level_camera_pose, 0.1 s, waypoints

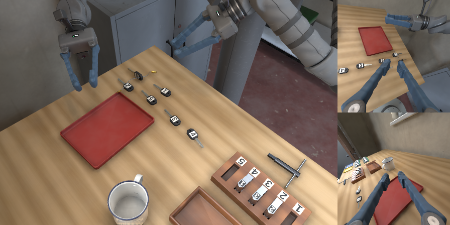R -201 547 526, 26 19 -95, -96 13 -24, 24. L 43 522 642, -78 61 -13, -26 -13 96, 20. Camera 1586, 2 78 62, 100 -3 0
R450637381526519405404513476024 L511630410422561487474487596020

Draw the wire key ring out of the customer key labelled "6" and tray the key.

R454639383534526409406512468024 L505636412419558491480487597020
